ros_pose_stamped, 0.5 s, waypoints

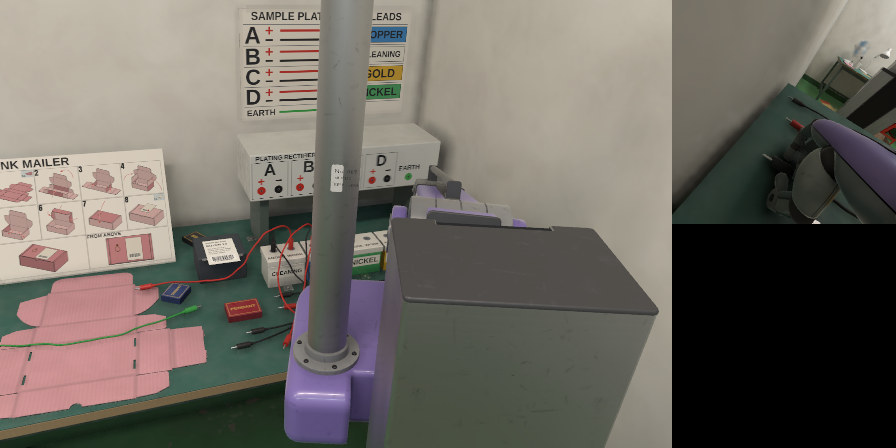R 677 -166 -3, 9 -15 -98, -94 -34 -4, 5, tips 17 30 104, 18 65 105, 6 36 87, -8 31 78, -18 32 70. Base. Camera -641 176 819, 88 -1 -47, 2 -100 5
pose: {position: {x: 0.6773, y: -0.1658, z: -0.0033}, orientation: {x: 0.815, y: -0.572, z: 0.083, w: 0.036}}
gripper: {position: 0.0054}
thumb: {thumb_x: 0.0170, thumb_y: 0.0301, thumb_z: 0.1044}
index: {index_x: 0.0183, index_y: 0.0649, index_z: 0.1049}
middle: {middle_x: 0.0062, middle_y: 0.0360, middle_z: 0.0870}
ring: {ring_x: -0.0083, ring_y: 0.0312, ring_z: 0.0779}
little: {little_x: -0.0182, little_y: 0.0324, little_z: 0.0701}
base: {forward: 0.0000, left: 0.0000, turn_left: 0.000}

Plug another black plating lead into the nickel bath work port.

pose: {position: {x: 0.6771, y: -0.1658, z: -0.0046}, orientation: {x: 0.815, y: -0.572, z: 0.083, w: 0.036}}
gripper: {position: 0.0000}
thumb: {thumb_x: 0.0175, thumb_y: 0.0346, thumb_z: 0.1044}
index: {index_x: 0.0184, index_y: 0.0587, index_z: 0.1040}
middle: {middle_x: 0.0062, middle_y: 0.0360, middle_z: 0.0871}
ring: {ring_x: -0.0083, ring_y: 0.0309, ring_z: 0.0768}
little: {little_x: -0.0176, little_y: 0.0324, little_z: 0.0700}
